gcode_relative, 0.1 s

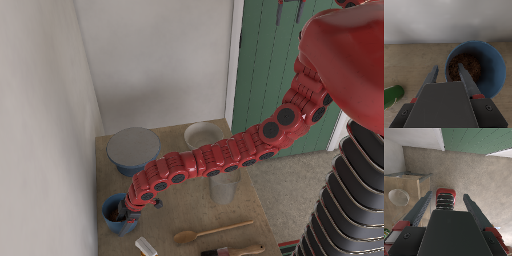R 679 6 1312, 0 0 -100, 0 -100 0, 80. L 75 806 939, 3 44 -90, 100 5 6, 50. Camera -625 695 2047, 71 -15 -69, -21 -98 0

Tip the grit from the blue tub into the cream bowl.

G4 P0
